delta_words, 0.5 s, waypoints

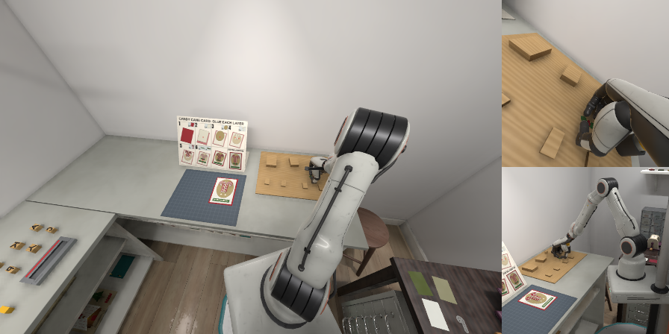R 358 760 637, 0 100 3, 10 -3 100, 2, tips 24 49 155, 26 83 157, 9 61 106, -14 57 94, -30 56 84. Base. Camera 1566, 0 72 69, 100 0 0

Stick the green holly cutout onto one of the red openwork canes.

R right 0 tipaway 0 close 1t501503499i501494499m500500497r500500497l500500498 B500500500
